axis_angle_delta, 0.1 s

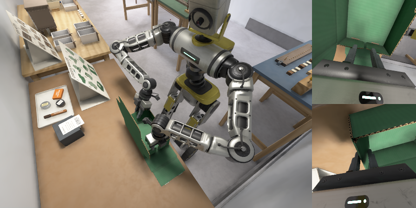R 380 -72 60, 47 6 -88, 7 99 11, 23. L 413 154 82, 4 -1 -100, -99 12 -4, 40. Base. Camera 622 379 806, -40 -47 -79, -79 62 3

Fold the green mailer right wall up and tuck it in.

right position: 0.1 -0.1 -2.0; rotation: -0.84 0.31 -0.45 4.2; gripper: 1.8
left position: 0.1 0.2 -1.4; rotation: 0.22 0.97 0.03 1.1; gripper: 4.3
base: 0.0 0.0 0.0
